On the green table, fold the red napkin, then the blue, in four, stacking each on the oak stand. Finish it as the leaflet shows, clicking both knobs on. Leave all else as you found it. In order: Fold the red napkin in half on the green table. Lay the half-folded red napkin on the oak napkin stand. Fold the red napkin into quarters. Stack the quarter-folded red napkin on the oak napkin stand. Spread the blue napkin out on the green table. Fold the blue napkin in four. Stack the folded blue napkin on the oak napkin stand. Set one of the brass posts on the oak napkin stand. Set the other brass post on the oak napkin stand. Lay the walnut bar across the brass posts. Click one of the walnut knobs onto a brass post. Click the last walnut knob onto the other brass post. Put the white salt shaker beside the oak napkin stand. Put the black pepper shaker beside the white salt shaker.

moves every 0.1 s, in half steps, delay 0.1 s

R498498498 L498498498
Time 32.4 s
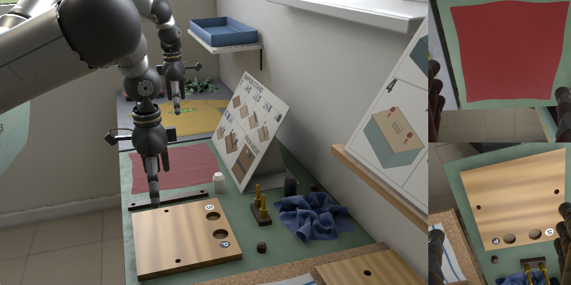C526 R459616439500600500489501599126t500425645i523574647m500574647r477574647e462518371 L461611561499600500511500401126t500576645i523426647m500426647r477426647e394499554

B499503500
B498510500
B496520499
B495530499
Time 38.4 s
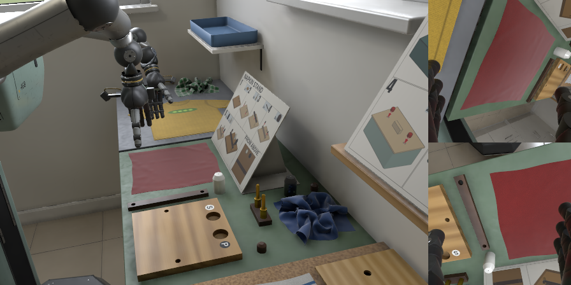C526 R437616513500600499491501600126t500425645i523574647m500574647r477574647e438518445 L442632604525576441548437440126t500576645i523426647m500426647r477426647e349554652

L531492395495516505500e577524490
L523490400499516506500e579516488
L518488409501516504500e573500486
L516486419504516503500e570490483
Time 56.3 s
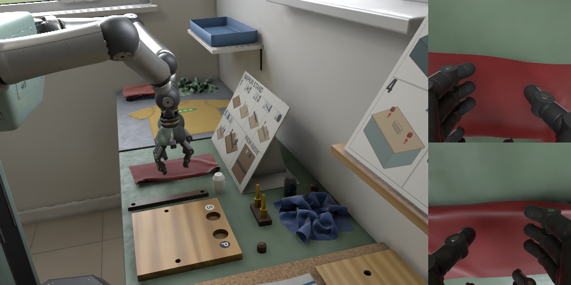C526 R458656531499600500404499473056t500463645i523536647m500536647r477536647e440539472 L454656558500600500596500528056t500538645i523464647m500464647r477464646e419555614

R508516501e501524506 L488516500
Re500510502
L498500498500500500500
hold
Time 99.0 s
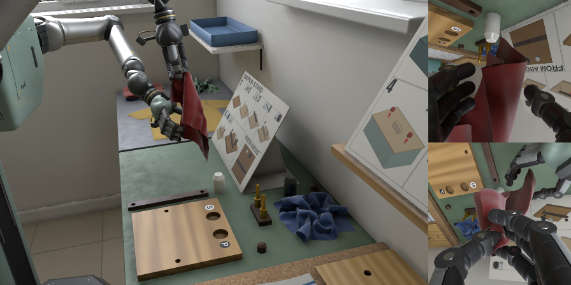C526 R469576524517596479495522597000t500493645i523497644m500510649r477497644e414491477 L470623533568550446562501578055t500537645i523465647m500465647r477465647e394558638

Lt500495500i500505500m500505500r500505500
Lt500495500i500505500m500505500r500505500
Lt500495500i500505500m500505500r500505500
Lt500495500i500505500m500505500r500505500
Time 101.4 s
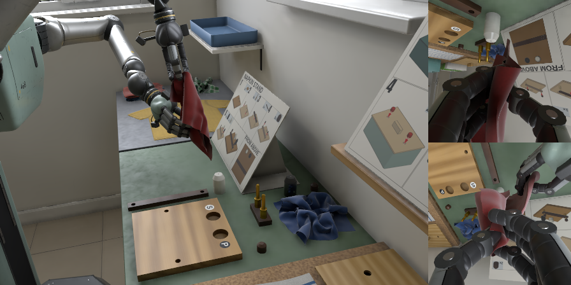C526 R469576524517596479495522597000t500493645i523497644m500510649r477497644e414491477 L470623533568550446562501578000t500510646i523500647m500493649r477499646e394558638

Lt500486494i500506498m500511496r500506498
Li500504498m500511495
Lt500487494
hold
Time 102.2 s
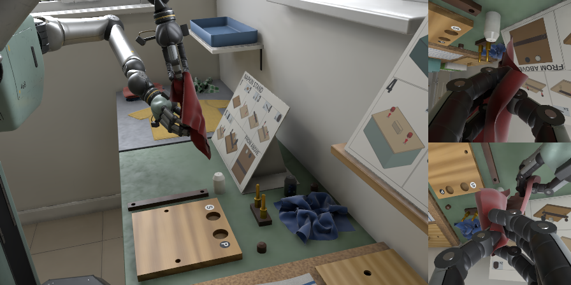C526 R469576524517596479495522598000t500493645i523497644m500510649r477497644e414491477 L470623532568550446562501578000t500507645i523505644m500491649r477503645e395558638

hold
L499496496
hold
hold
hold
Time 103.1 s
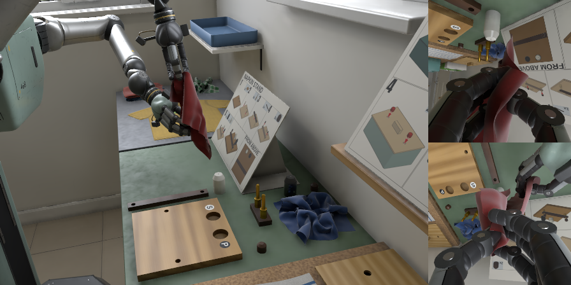C526 R469576524517596479495522597000t500493645i523497644m500510649r477497644e414491477 L471622532568550446562501578000t500507645i523505644m500490649r477504645e395557638

hold
hold
hold
hold
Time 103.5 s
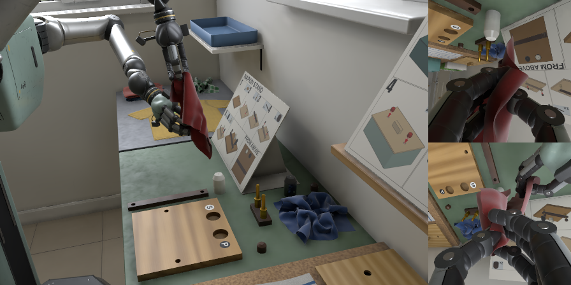C526 R469576524517596479495522598000t500493645i523497644m500510649r477497644e414491477 L471622532568550446562501578000t500507645i523505644m500490649r477504645e395557638

hold
hold
R496502499502500502500 L495498509504508501500
R492506501504498501500 L493498521506518503500
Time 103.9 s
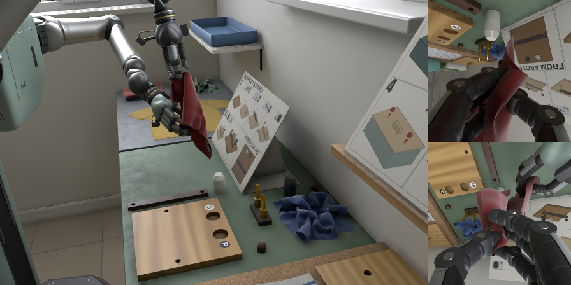C526 R469576524517596480495522598000t500493645i523497644m500510649r477497644e414491477 L470623532567550446563500578000t500507645i523505644m500490649r477504645e395557638

R490508503504496503500m500486495 L492496533511528505500
R489510506506494503500 L489496542513538506500
R487516506509494505500 L486496550515544508500
R487518506509494507500 L485496556517550510500
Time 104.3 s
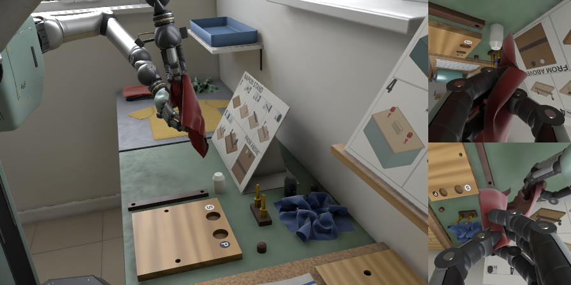C526 R468579526516597484491517598000t500493645i523497644m500510649r477497644e416492475 L468622540551557436579497561000t500507645i523505644m500490649r477504645e389552641

R485518508509494507500 L487494558519552510500
R483520510511494505500 L489494558519554510500e522454487
R477522511511492505500 L493494553520554512500e544452470
R473524512511492505500 L499492551521552509500
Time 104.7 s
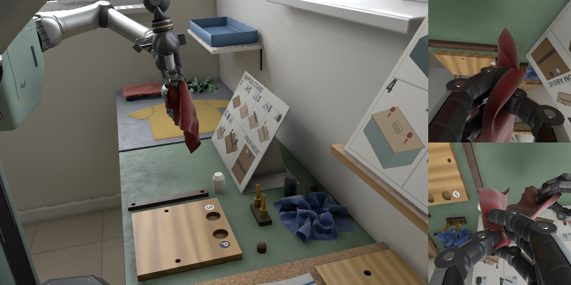C526 R465583528512599492486510599000t500493645i523497644m500510649r477497644e420494470 L465622553521569430597497526000t500506645i523505644m500490649r477504645e388545642

R467528512511492507500 L503492550525552503500
R464528517511492507500 L506490548528550496500
R456534520511494505500 L510492545529550494500e561452444
R452536520511494505500 L514492543531548492500e562464437
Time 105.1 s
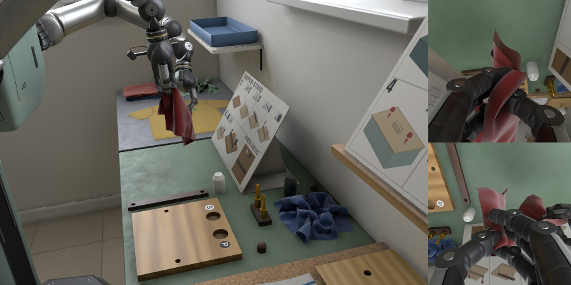C526 R458590532508600500480502598000t500493645i523497644m500510649r477497644e424497465 L466621565496581441599497488000t500506645i523505644m500490649r477504644e398534633

R449538523511492505500 L519492536531550492500e562470433
R449538527511492505500 L518494530531550492500e559474430
R452538531513492506500 L517494524531550490500e557482428
R452538533511494507500 L517496520531550490500
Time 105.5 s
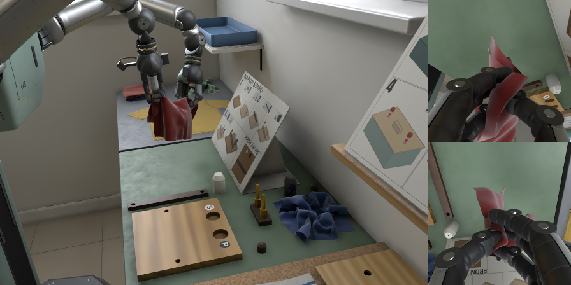C526 R447599539504600508475493597000t500493645i523497644m500510649r477497644e428501463 L470620574484592464588497453000t500506645i523505644m500490649r477504644e410527621

R452536537511498505500e513528519 L516496512529548492500
R455536538509500505500e509526525 L515494504529548490500
R455538542509502507500 L512496498529548490500
R458536546509502507500 L511498494527548490500
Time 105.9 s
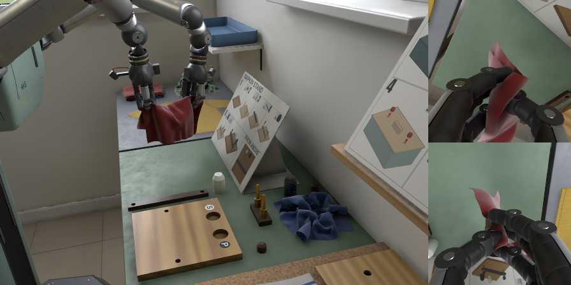C526 R438608547500599515474486595000t500494645i523497644m500510649r477497644e431507466 L473619577482598490566505425000t500506645i523505644m500490649r477504644e418521607

R460534546509502505500 L511498491525546493500
R464532545509502505500 L509498491523544493500
R467528539507500505500 L507498491521538493500
R472522530506500503500 L505496491517530494500e510496468
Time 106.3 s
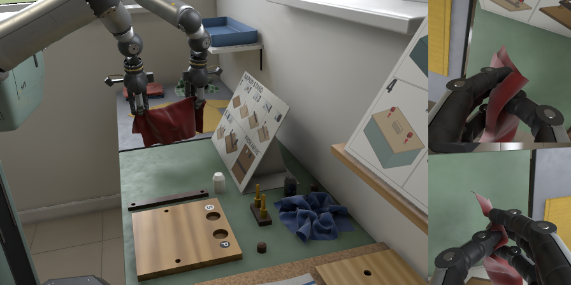C526 R430615558496598521476479595000t500494645i523497644m500510649r477497644e433515473 L476619576488598513538517409000t500505645i523505644m500489649r477504644e421516594

R479516523506502503500 L503496494513524494500e508504483
R484510516 L501498494510518497500
R491504507
hold
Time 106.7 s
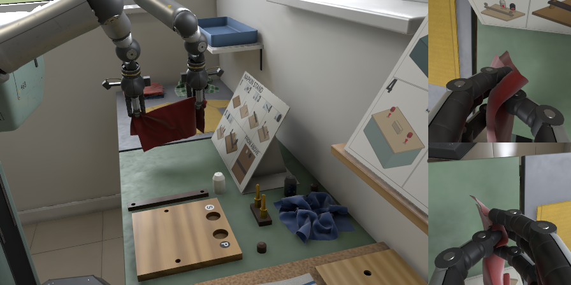C526 R426619563494597523477476594000t500494645i523497644m500510649r477497644e434519477 L477619576494597523523524406000t500505645i523505644m500489649r477504644e422515590

L498498498
hold
hold
hold
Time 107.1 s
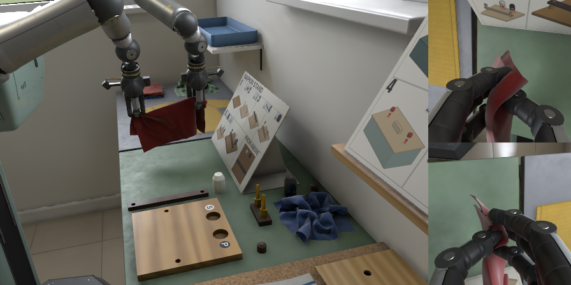C526 R426619563494597524477476594000t500494645i523497644m500510649r477497644e434520477 L477619576494597523523524406000t500505645i523505644m500489649r477504644e423515590

hold
hold
hold
hold
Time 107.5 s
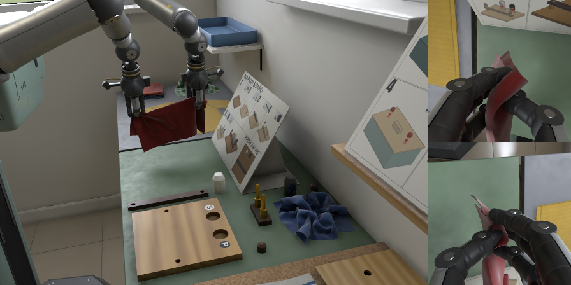C526 R426619563494597524477476594000t500494645i523497644m500510649r477497644e434520477 L477619576494597523524524406000t500505645i523505644m500489649r477504644e423515590

R505502493499498492500 L497486496497498496500
R513504490500496484500 L499474494495496493500
R519506487499494478500 L497462492493494491500
R522508483498494472500e485478512 L497454492491490489500
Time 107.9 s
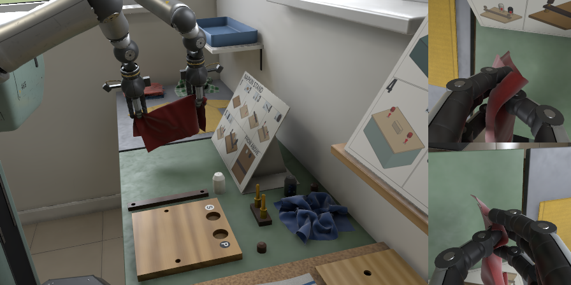C526 R428620562501597523473478594000t500494645i523497644m500511649r477497644e433518477 L478616575497598521526521406000t500505645i523505644m500489649r477504644e421513592

R530512480498492466500 L499444490488488487500
R534512479497490462500 L499440490486488486500
R540512479497490458500 L498436486486486484500
R542512478498490456500e489500524 L496434482486486484500
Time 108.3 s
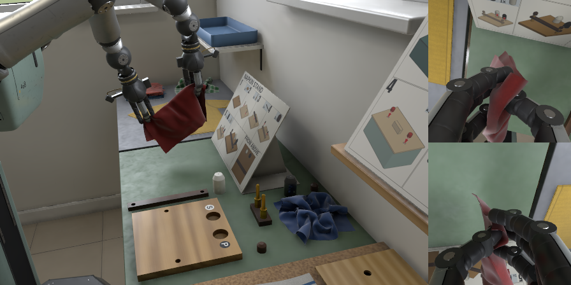C526 R436622558525594522463489592000t500494645i523497644m500511649r477497644e430514481 L478604573506599511536508407000t500505645i523505644m500489649r477504644e415508600

R546508480502490457500e503514510 L491434479490486485500
R548506482509490459500e517528494 L488436473494486485500
R554504483517488459500e525536479 L487440465498484486500
R554500485521486461500e534542463 L485444464502486488500
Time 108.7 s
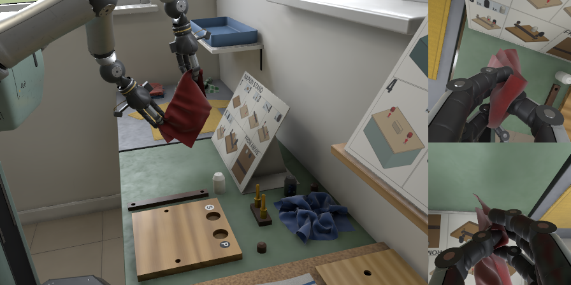C526 R447624555551581528453499589000t500494645i523497644m500511649r477497644e430516483 L476590568517598506546497411000t500505645i523505644m500489649r477504644e407502607

R553496489521486463500e535544457 L483448464506488487500
R547496492520488467500 L481454464505488489500
R540498495516490472500 L482464470503488492500e491472477
R532496496515492478500 L485468478503492492500e488468471
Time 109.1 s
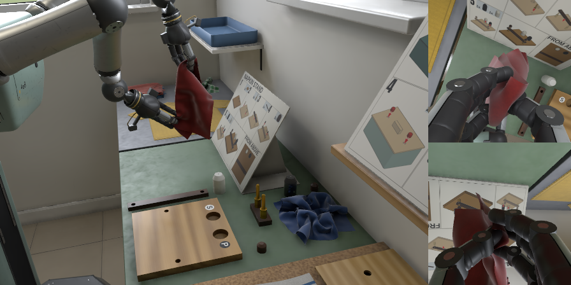C526 R459623553566561544445499583000t500494645i523497644m500511649r477497644e436524475 L474580561525596510555495416000t500505645i523505644m500489649r477504644e403497604

R522496497510494485500e510508481 L490478483503494496500e491476477
R516496496507496489500e510512481 L492484487502496498500
R507498495
R502500498502500498500 L497496496
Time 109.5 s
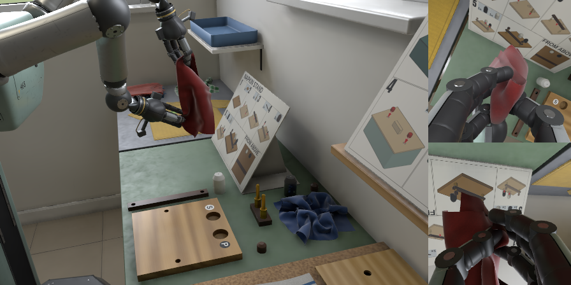C526 R464623553570551550442500581000t500494645i523497644m500511649r477497644e438526471 L472575558527595513558495419000t500505645i523505644m500489649r477504644e401491600

R498498500
L496498499500500498500
hold
hold
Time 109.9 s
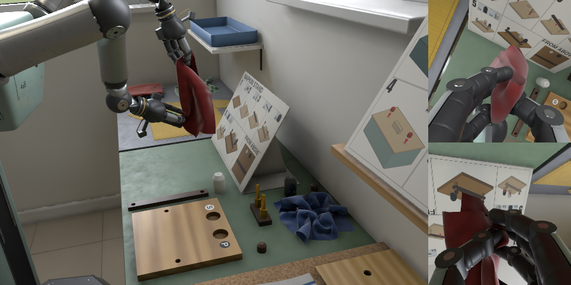C526 R464623553570550550442500581000t500494645i523497644m500511649r477497644e438526471 L472576558528595513558494419000t500505645i523505644m500489649r477504644e401491600

hold
Rt500502498i500509502m500494497r500509502
R497498496t500482501i500520503m500513498r500520503
Rt500468501i500533503m500526498r500539503
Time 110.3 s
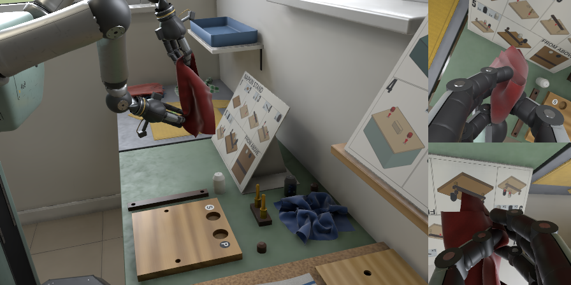C526 R464623553570550550442500581000t500493645i523501645m500511649r477501645e438526471 L472575558528595513558494419000t500505645i523505644m500489649r477504644e401491600

Rt500470500i500533501r500532501
Rt500478500i500524500m500519499r500524500
Rt500488499i500513499r500511499
hold
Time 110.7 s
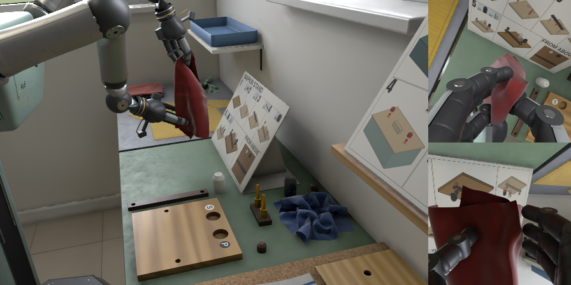C526 R464623552570550550442500581055t500464646i523536647m500536647r477536647e438526471 L472575558528595513558494419000t500505645i523505644m500489649r477504644e401491600

hold
hold
hold
hold
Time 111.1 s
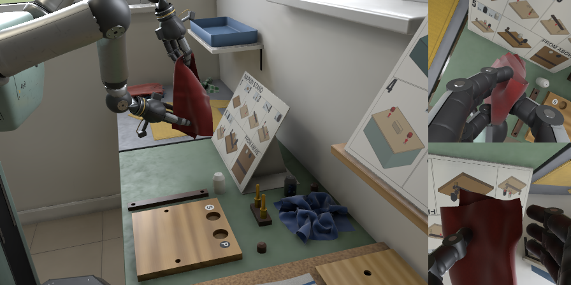C526 R464623552570550550442500581062t500460645i523539647m500539647r477539647e438526471 L472575558528595513558494419000t500505645i523505644m500489649r477504644e401491600

R496498499
R496498497
R494498497
R493498495
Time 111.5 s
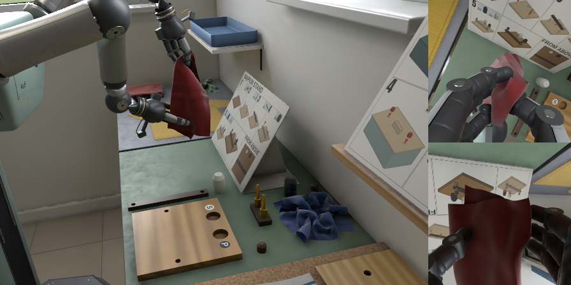C526 R463623552570550550442500581062t500459645i523539647m500539647r477539647e438526471 L472575558528595513558494419000t500505645i523505644m500489649r477504644e401491600

R491498495
R491498493
R489498491
R484496488
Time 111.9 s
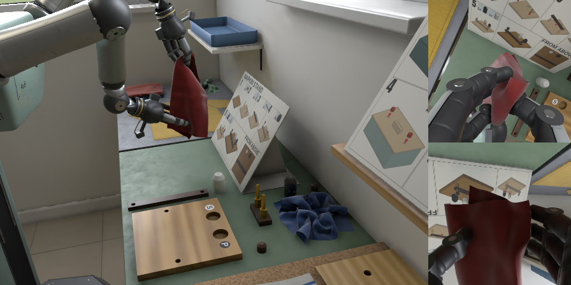C526 R462623551570550550442500581062t500459645i523539647m500539647r477539647e438527470 L472575558528595513558494419000t500505645i523505644m500489649r477504644e401491600

R480498484
R478500483
R478498483
R478498483e502504498
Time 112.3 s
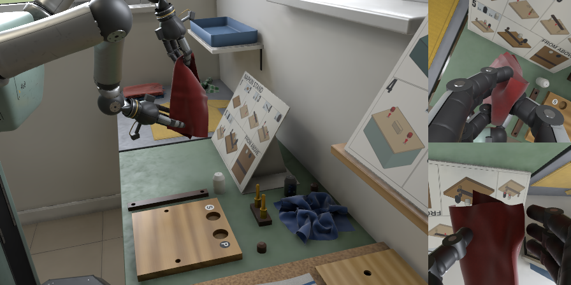C526 R458623548570550550442500581062t500459645i523539647m500539647r477539647e439528469 L472575558528595513558494419000t500505645i523505644m500489649r477504644e401491600

R478498485e500500498
R480498488
R485498490
R491498491
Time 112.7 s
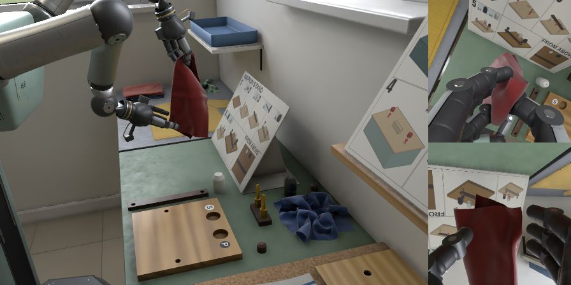C526 R454623546570550550442500581062t500459645i523539647m500539647r477539647e439529468 L472575558528595513558494419000t500505645i523505644m500489649r477504644e401491600

R493498495
hold
hold
hold
hold
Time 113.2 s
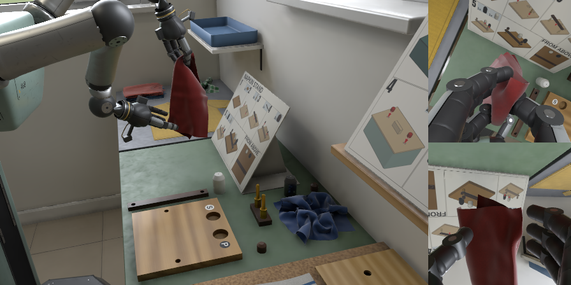C526 R453623545570550550442500581062t500459645i523539647m500539647r477539647e440530468 L472575558528595513558494419000t500505645i523505644m500489649r477504644e401491600

hold
R496498499
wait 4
R496498497 L500498500500492500500
R492498497 L503498504500484500500
R489498495 L503498508500478500500
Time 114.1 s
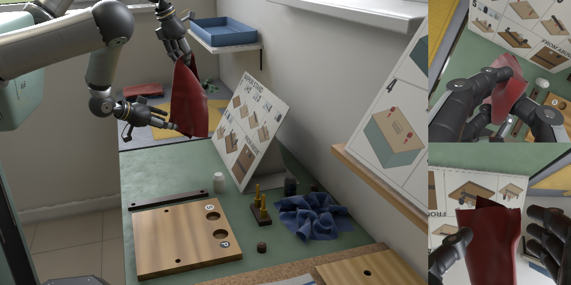C526 R453623545570550550442500581062t500459645i523539647m500539647r477539647e440530468 L472575558528595514560494420000t500505645i523505644m500489649r477504644e401491600

R489498493 L506498511500472500500e507492475
R489498493 L506498513500468500500e504486465
R489498491 L502496514502464500500e508492469
R493500491 L500496514502462500500e512498470
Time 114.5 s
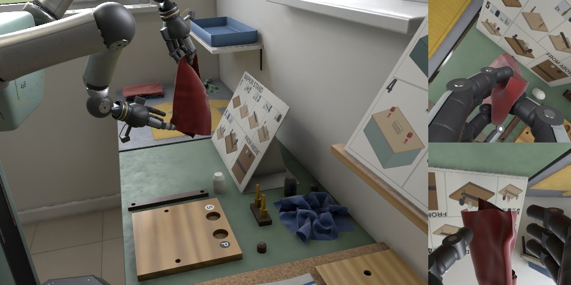C526 R451623544570550550442500581062t500459645i523539647m500539647r477539647e440532468 L474576561524595519574494434000t500505645i523505644m500489649r477504644e402489595

R499500492 L498500512500460500500e508492467
R501502490 L495500511500460500500e508492469
R501500490 L493496509500462500500e511500474
R503500490 L491498509500462500500e509500475
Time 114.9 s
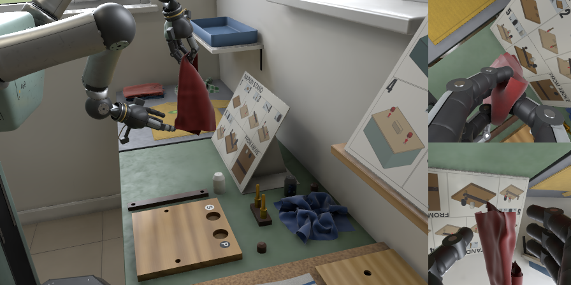C526 R451623543570550550442500581062t500459645i523539647m500539647r477539647e440532467 L473575565518595525591494458000t500505645i523505644m500489649r477504644e403488589

R503500492 L493500509500466500500e504494471
R501500492 L493498507500472500500
R499502492 L493498505502478500500
R499500494 L495498505500482500500
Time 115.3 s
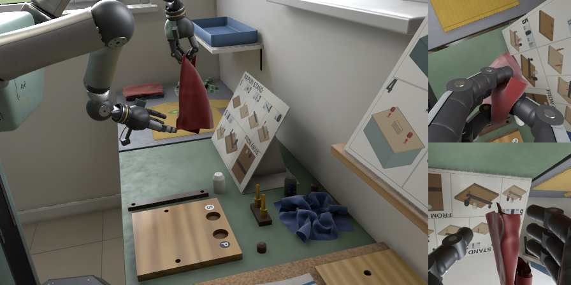C526 R453624541570550550442500581062t500459645i523539647m500539647r477539647e440530466 L472575567510595529598495482000t500505645i523505644m500489649r477504644e403487585

R499498496 L496498503500488500500
hold
hold
hold
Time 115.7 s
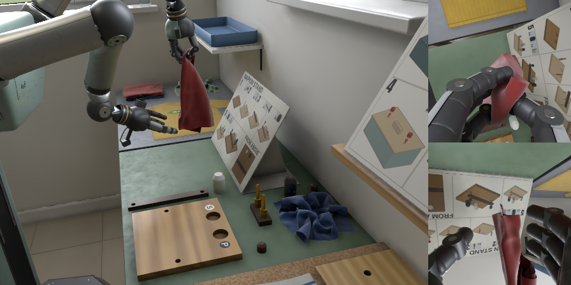C526 R453624540570550550442500581062t500459645i523539647m500539647r477539647e440529465 L472575568508595530600495492000t500505645i523505644m500489649r477504644e404487584

hold
hold
hold
hold
hold
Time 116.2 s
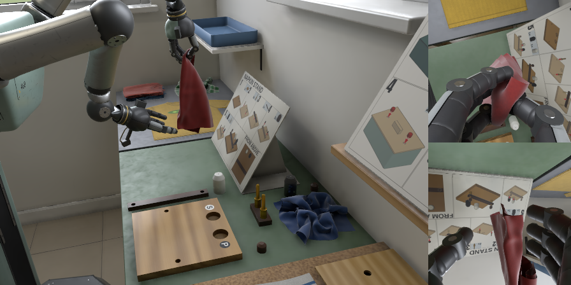C526 R453624540570550550442500581062t500459645i523539647m500539647r477539647e440529465 L472575568508595530599495492000t500505645i523505644m500489649r477504644e404487584

hold
hold
L498498498500498500500
hold
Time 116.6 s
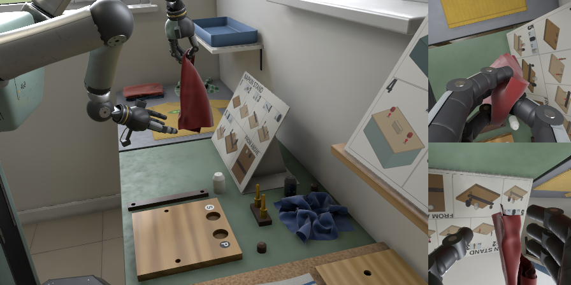C526 R453624540570550550442500581062t500459645i523539647m500539647r477539647e440529465 L472575568508595530599495491000t500505645i523505644m500489649r477504644e404487584

L498500498500500500500
hold
hold
hold
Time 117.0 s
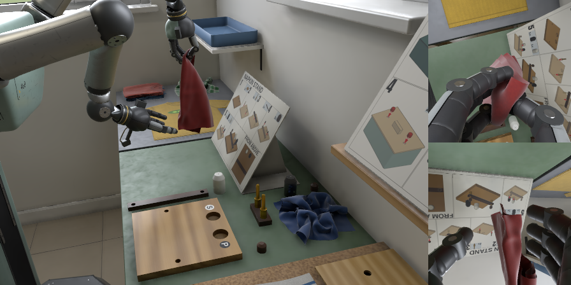C526 R453624540570550550442500581062t500459645i523539647m500539647r477539647e440529465 L472576568507595530600495492000t500505645i523505644m500489649r477504644e405488584

hold
R496500499t500502500i500498500m500498500r500498500 L498496498498490498500e499496492
R494500497t500505500i500495500m500495500r500495500 L499496496495478495500e496494488
R491498495 L499496494493468493500
R489498495t500505500i500495500m500495500r500495500 L501496492491460491500
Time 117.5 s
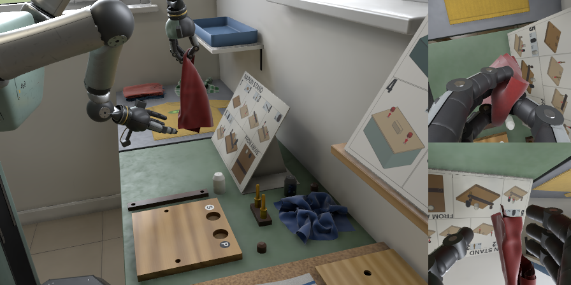C526 R453624540570550550442500581059t500461645i523537647m500537647r477537647e440530465 L472575567507596529600493500000t500505645i523505644m500489649r477504644e404486583

R487500496t500505500i500495500m500495500r500495500 L503496492489450489500
R487500494t500502500i500499500m500499500r500499500 L503498492486442488500e509512511
R485498494t500506499i500497500m500497499r500497500 L503496492484434486500e501502508
R483498492t500503500 L502494488484430484500e500504514
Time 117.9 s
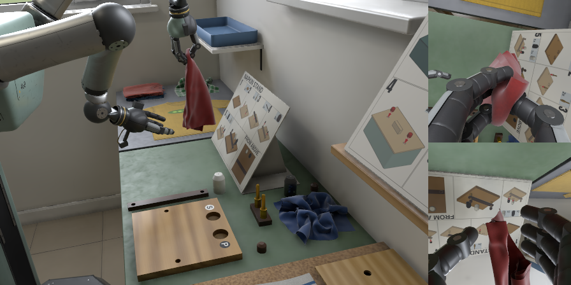C526 R451625539570550550442500581049t500466645i523532647m500532647r477532647e441532465 L473575566505597523592487536000t500505645i523505644m500489649r477504644e405489585

R483500492t500504499m500497499 L502494488484428484500e505514524
R485500494t500501500m500499500 L502496488484428484500e506520529
R487500496 L503496490484428484500e502514528
R488500498 L502496488484428486500e497504521
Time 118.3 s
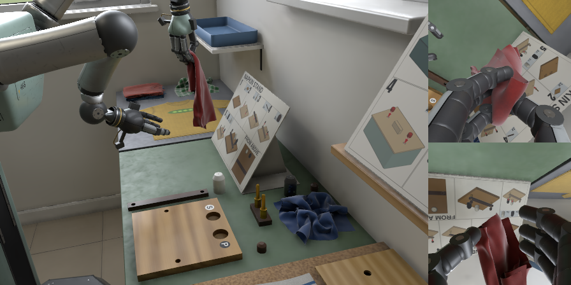C526 R448625537570550551441500581043t500469645i523530647m500530646r477531647e442536464 L474574563507599514558485580000t500505645i523505644m500489649r477504644e405490590

R486500498500498500500t500499500 L500496486484426488500e500506514
R486502498500496500500 L500496486485426492500e508514511
R488502500500494500500 L502496484486426498500e510508497
R488502504502494500500 L502496484486426502500e512504486
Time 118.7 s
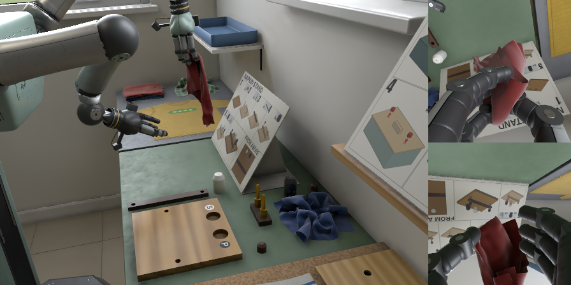C526 R446625537569550551440500580044t500469645i523530647m500530646r477530647e442537464 L475574561510599507507492599000t500505644i523505644m500489649r477504644e404492595

R491500505502494500500 L500498484488426502500e515510490
R491500505500492500500 L500496484488426502500e511506492
R491500505498492500500e476444531 L500496484486428504500e509506495
R491500507500492500500e479458523 L498496484486428502500e510510503
